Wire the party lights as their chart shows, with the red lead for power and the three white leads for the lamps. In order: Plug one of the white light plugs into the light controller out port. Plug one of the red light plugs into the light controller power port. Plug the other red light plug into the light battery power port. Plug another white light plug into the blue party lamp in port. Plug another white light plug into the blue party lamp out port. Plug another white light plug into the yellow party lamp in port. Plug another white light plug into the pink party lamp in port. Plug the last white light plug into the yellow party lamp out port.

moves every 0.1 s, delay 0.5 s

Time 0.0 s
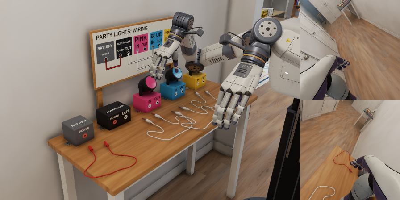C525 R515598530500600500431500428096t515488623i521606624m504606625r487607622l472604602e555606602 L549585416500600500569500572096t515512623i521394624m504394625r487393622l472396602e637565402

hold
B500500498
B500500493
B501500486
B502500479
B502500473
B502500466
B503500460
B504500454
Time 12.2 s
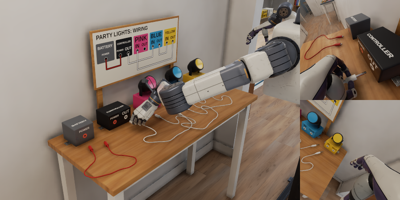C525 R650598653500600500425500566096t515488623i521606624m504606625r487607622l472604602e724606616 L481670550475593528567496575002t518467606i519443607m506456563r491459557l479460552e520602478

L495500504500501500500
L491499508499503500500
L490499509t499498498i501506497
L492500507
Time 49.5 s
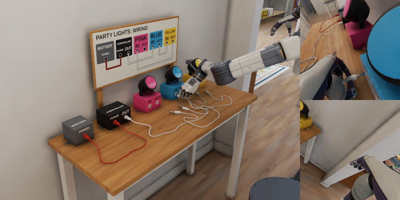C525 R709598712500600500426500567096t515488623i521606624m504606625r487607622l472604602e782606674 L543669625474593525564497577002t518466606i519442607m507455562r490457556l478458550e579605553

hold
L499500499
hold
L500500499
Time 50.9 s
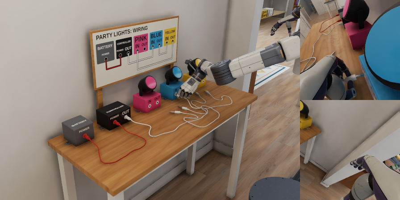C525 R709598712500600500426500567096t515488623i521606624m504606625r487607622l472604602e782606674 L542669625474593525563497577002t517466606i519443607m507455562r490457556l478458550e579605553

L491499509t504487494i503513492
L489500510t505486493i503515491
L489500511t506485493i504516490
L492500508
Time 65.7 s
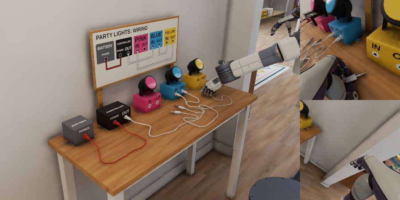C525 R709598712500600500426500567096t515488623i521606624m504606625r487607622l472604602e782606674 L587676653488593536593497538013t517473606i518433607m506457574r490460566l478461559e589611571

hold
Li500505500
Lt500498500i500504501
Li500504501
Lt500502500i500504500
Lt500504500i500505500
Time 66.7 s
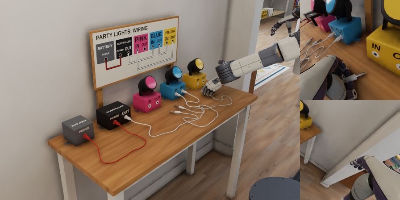C525 R709598712500600500426500567096t515488623i521606624m504606625r487607622l472604602e782606674 L586676653488593536593497538005t517468606i518439608m506457574r490460566l478461559e589611571

L500487500500499500500t501490495i502510495m500500497r500500497
L500481502500495500500t500494497i501507497m500500497r500500497l501500498
L501482504500489500500t500495498m500500497r500500497l500500498
L501487506500484500500i501506497m500500497r500500497l500500498
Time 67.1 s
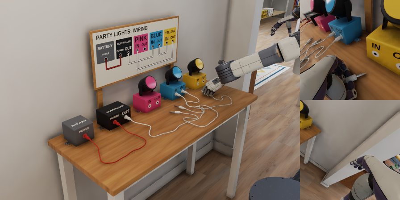C525 R709598712500600500426500567096t515488623i521606624m504606625r487607622l472604602e782606674 L587677653488593535593497538001t518466605i519443606m506457572r490460564l479461558e589611571

L500493506500482500500m500500497l500500498
L500496506500482500500i501506497m500500497r500499497l500499498e514501521
L500497507500482500500t501496498m500500497l500499498e515499522
L500499509500484500500i501505498m500499498l500499498
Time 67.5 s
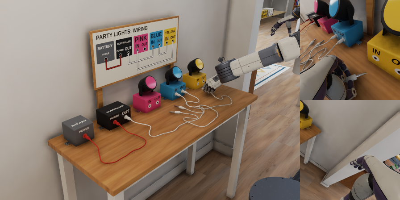C525 R708598712500600500426500567096t515488623i521606624m504606625r487607622l472604602e782606674 L587672653487593535591497542001t517466606i519443607m506457569r490460561l479461556e589610571

L498503511500488501500m500499498r500499499
L498504510500493501500m500499499l500499499
L499502505500497500500t500496498m500499499r499499499
Lr499499499
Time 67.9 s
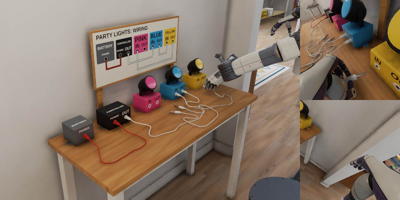C525 R709598712500600500426500567096t515488623i521606624m504606625r487607622l472604602e782606674 L586668656479593531577497563001t517466606i518442607m507457565r490460558l479460553e594611579

Lr500498499
hold
L499500501
L495500505500499500500
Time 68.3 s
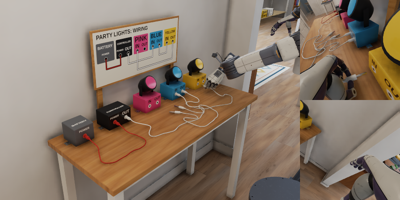C525 R709598712500600500426500567096t515488623i521606624m504606625r487607622l472604602e782606674 L586669660474593527567497574002t518466606i519442607m506456563r490459557l478459551e600610587

L490500508500498499500
L490500508
L492499507
L494499506
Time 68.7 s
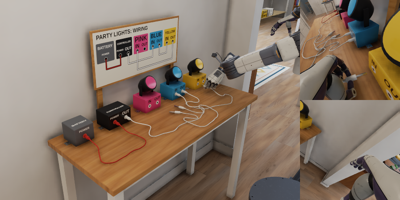C525 R709598712500600500426500567096t515488623i521606624m504606625r487607622l472604602e782606674 L586669660474593527567497574002t517466606i519442607m506455563r490457556l478458551e600610587

L495500505
L497501503
hold
hold
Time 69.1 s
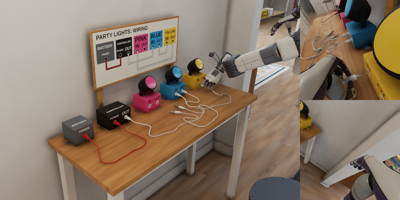C525 R709598712500600500426500567096t515488623i521606624m504606625r487607622l472604602e782606674 L582669662475593526565496576002t517466606i519442607m506455563r490457556l478458551e601609589

hold
L498500502500499500500t501495498i501506497
L495500505499498500500t501494497i501507496
L494499506499497500500t501493497
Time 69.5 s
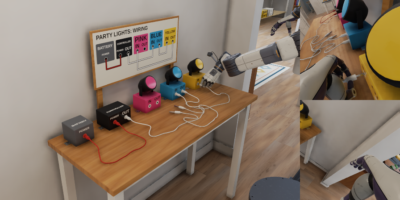C525 R709598712500600500426500567096t515488623i521606624m504606625r487607622l472604602e782606674 L580669664474593526565496576002t517466606i519442607m506455563r490457556l478458551e602608591

L493499506t502491496i502509496
L491500507501498500500t502489495i502511495
L492500508501498500500t502487494i502512494
L491500508500498501500t503486493i502514492
L490500509t504484492i503515491
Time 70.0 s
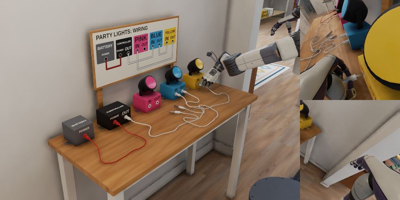C525 R709598712500600500426500567096t515488623i521606624m504606625r487607622l472604602e782606674 L580669665474593525564497577002t517466606i519443607m506455563r490457556l478458551e604608593

L489500510500499500500t506483491i504517489
L489500510i502517489
L492500506
Lt506483491i504516490
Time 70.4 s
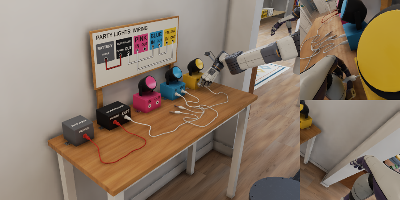C525 R709598712500600500426500567096t515488623i521606624m504606625r487607622l472604602e782606674 L578669667473593525562496579001t515465606i519443607m506455563r490457556l478458551e606607595

L498500500500503500500
L502500497500506500500
L502501496500505500500
L502500497
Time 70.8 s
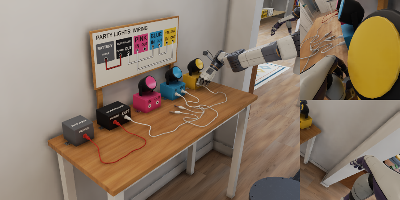C525 R709598712500600500426500567096t515488623i521606624m504606625r487607622l472604602e782606674 L576669669473593524560497580001t514465605i519443607m506455563r490457556l478458551e609605599

Lt503484491i503515491
Lt503482490i503516490
hold
L500500499t501491495i501509495
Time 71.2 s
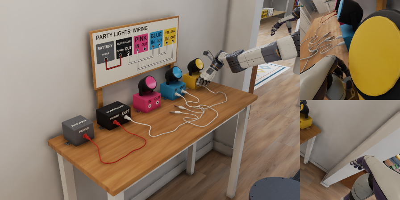C525 R709598712500600500426500567096t515488623i521606624m504606625r487607622l472604602e782606674 L576669669474593526563497577001t515465605i518443607m506455563r490457556l478458551e607606596

L499500501t500501500i499501500
L499500502t500502500i499498500
Lt501505502i500496500
Lt500510500i499489499m500501503r500501502l500501501
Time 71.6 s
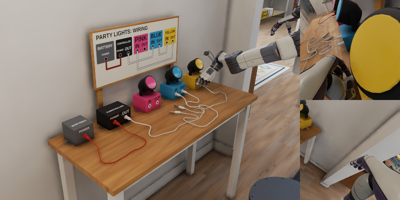C525 R709598712500600500426500567096t515488623i521606624m504606625r487607622l472604602e782606674 L576669668474593526565497576001t516465606i519443607m506455563r490457556l478458551e606606595

Lt501511500i499488499m500501506r500504503l501503503
L501496499t501505499i499492500r500501505l501502505
L502487497i499498501m500500506r500501503e491494496
L502481489m500500506r499499505l500500502e482494488
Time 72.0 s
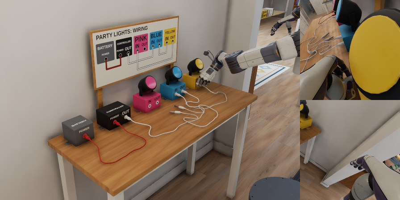C525 R709598712500600500426500567096t515488623i521606624m504606625r487607622l472604602e782606674 L576669669474593526565497576004t515467606i518441608m506455563r490457556l478458551e606606596

L503481476i500501500l500500502
L501485463r500499503
L496490455500499500500m500500501r500500502l500500502
L488495453500496500500
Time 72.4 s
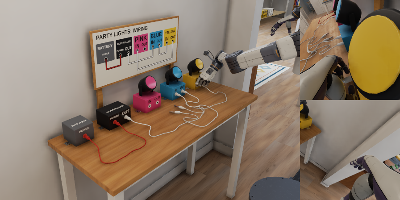C525 R709598712500600500426500567096t515488623i521606624m504606625r487607622l472604602e782606674 L576668669474593526565497576019t516477606i517430607m506456568r490459560l479461555e605605595

L481499453499495500500l500500502e476502460
L477500454499494500500r500501501e478500460
L476501454500493500500l501500501e481500460
L475502454500493500500r500501501e484500459
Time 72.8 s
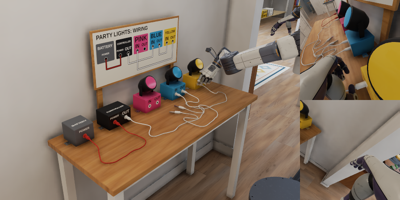C525 R709598712500600500426500567096t515488623i521606624m504606625r487607622l472604602e782606674 L577661660474593526565497576017t517476606i517431608m506456573r490459564l478461557e596606586

L475502454500493500500e486498460
L475502455500493500500
L475502455500494500500
L475501454500494500500
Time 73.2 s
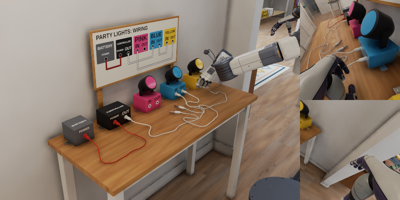C525 R709598712500600500426500567096t515488623i521606624m504606625r487607622l472604602e782606674 L569660638472593524559497581017t517476606i517431608m506456574r490459565l478461559e584607565

L475501454500493500500e493492461
L475502454500493500500e494490463
L476502456499494500500e496490464
L479501461499494500500
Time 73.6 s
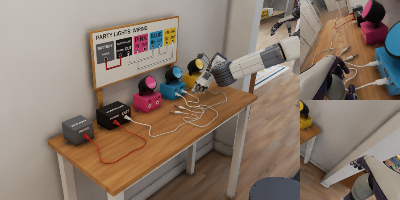C525 R709598712500600500426500567096t515488623i521606624m504606625r487607622l472604602e782606674 L560661621470593522552497585017t517476606i517431608m506456574r490460566l479461559e580607552

L485500472500496500500
L491501483500497500500
L496500493
hold
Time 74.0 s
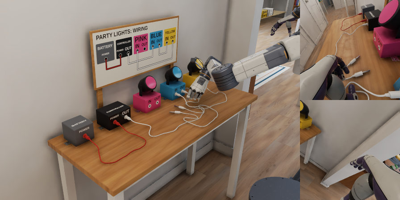C525 R709598712500600500426500567096t515488623i521606624m504606625r487607622l472604602e782606674 L548661600467593519543497590017t517476606i517431608m506456574r490460566l479461559e577603532

hold
L496505499500497500500
L492510498500492500500t500497500i500503499r500500499
L488517498500487500500t500499500i500501500r500499500
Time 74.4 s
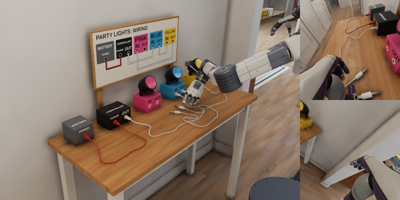C525 R709598712500600500426500567096t515488623i521606624m504606625r487607622l472604602e782606674 L543662590467593517538497592017t517476606i517431608m506456574r490460566l479461559e577602526

L486521499500485500500t500496499i500504499m500500499r500500499l500500499
L487523498500485500500t500501500i500500501m500500501r500500501l500500501
L489522498500488501500t500498500i500503500m500500499r500500499l500500499
L494519498500493501500t500501501i500499501m500500501r500500501l500500501e503506511
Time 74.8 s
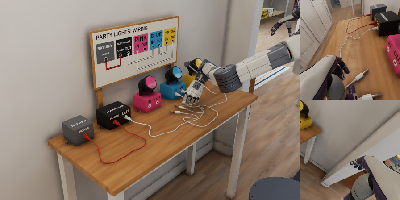C525 R709598712500600500426500567096t515488623i521606624m504606625r487607622l472604602e782606674 L542662589466593516536497593017t517476606i517431608m506456574r490460566l479461559e577602526

L498515499i500499500e501503506
L500508500
hold
hold
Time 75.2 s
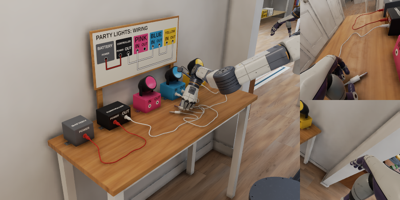C525 R709598712500600500426500567096t515488623i521606624m504606625r487607622l472604602e782606674 L536670588464593509517497598013t517473605i517433607m506456573r490460566l479461559e578606533

hold
Lt500495500i500505500
hold
Lt501496500
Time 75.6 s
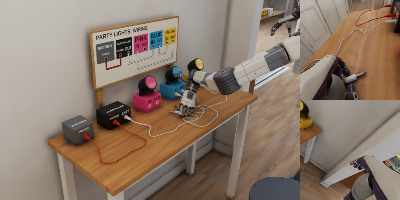C525 R709598712500600500426500567096t515488623i521606624m504606625r487607622l472604602e782606674 L535676588462592507511497599014t517474606i517433607m506456574r490460566l478461560e579608536

Lt501498500i501505500
hold
Lt500498500i501504500
Lt500497500i500504500
hold
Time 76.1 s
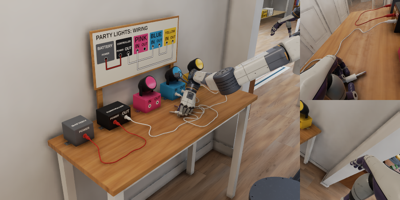C525 R709598712500600500426500567096t515488623i521606624m504606625r487607622l472604602e782606674 L535676588463592507511497599009t517471606i518436607m507456574r490460566l478461560e579608536

Lt500498498i500503498m500500499r500500499l501500499
Lt501491495i502509495m500500497r500500497l501500497
Lt502485491i503514491
Lt502485491i503514491m500500497r500500497l501500497
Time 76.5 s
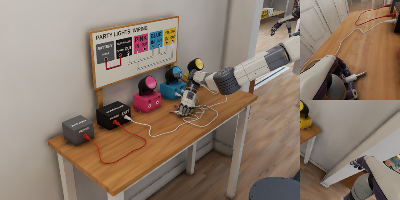C525 R709598712500600500426500567096t515488623i521606624m504606625r487607622l472604602e782606674 L535676588463592507511497599005t518468607i519440607m507456574r490460566l478461560e579608536

L500499500t502484492i503515492m500500497r500500497l501500497
L499492500t502485493m500500497r500500497
L498484499500502500500i503514493m500500497r500500497l500500498
L492482498500507500500t502487493i503513493m500500497r500500497l500500498
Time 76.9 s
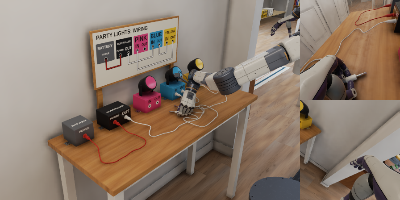C525 R709598712500600500426500567096t515488623i521606624m504606625r487607622l472604602e782606674 L535676588463592507511497599001t518466605i519443607m507456572r490460564l479461558e579608536

L486484496500512500500t501488493i502511493m500500497l500500498
L482490495500516500500t501489494i502510494m500500497r500499497l500499498
L481495494500517500500t501490495m500500497
L481497494500517500500i502509495l500499499
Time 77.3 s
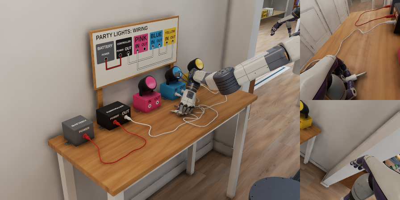C525 R709598712500600500426500567096t515488623i521606624m504606625r487607622l472604602e782606674 L535674588463592507512497599001t518466606i519443607m507456569r490460561l479461555e579608536

L481497495500518500500t501491496m500499498r500499499l500499499
L481497495500518500500
L480498495500517500500r499499499l500499499
L476499493500516500500e499488484
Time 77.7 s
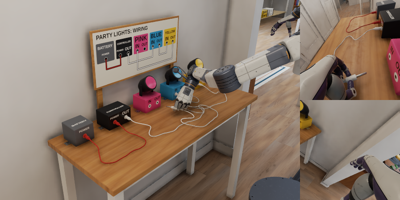C525 R709598712500600500426500567096t515488623i521606624m504606625r487607622l472604602e782606674 L529669586465593514529497596001t518466606i519443607m507456565r490460558l479460552e577604530

L473500491500515500500r499498499e499488486
L475502490501510500500i501508495
L481504491501505500500
L489503495t501491496
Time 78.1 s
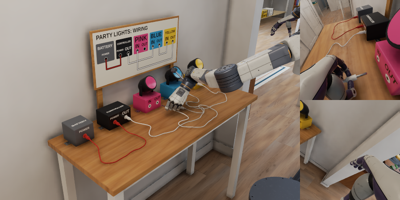C525 R709598712500600500426500567096t515488623i521606624m504606625r487607622l472604602e782606674 L520668584470593523555497584002t518466606i519443608m507455563r490459556l478459551e576599521

hold
hold
hold
L496500504499498500500
